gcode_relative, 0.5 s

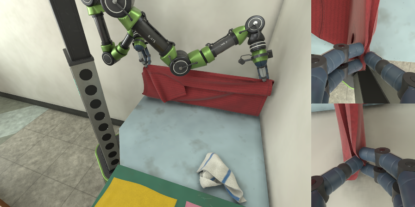R 596 -603 254, 38 -21 -90, 73 67 15, 0, tips 0 -8 144, 12 4 144, -12 3 147. L 217 -135 254, 11 -29 -95, -75 -65 11, 0, tips 0 10 145, 12 -7 146, -12 -7 146. Base. Camera -177 -997 676, 36 71 -60, 87 -49 -6

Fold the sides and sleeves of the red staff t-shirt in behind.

T1 G91 G1 X-22.0 Y-18.1 Z-21.2 A1.4 B1.0 C0.5 S0.0
T2 G91 G1 X-22.0 Y-18.1 Z-21.6 A2.7 B-0.4 C0.1 S0.0
